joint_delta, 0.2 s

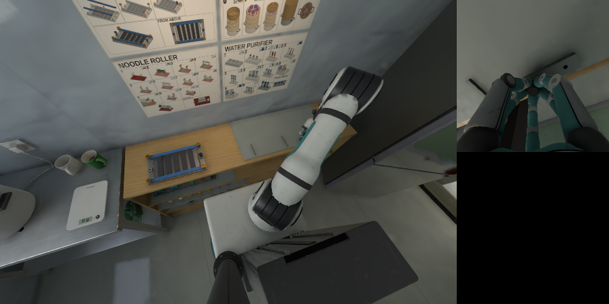R joints 54 49 88 0 43 120, 415 -479 850, 0 0 -100, -99 -11 0, 18, tips 0 -16 146, 16 -5 146, 10 14 146, -10 14 146, -16 -5 146. Torso joints 701. Base. Camera 6 164 1631, 49 -15 -86, -30 -96 0

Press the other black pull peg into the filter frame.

R500489504500508500485t500517491i477508485m486480485r515481485l521507486 B500500500
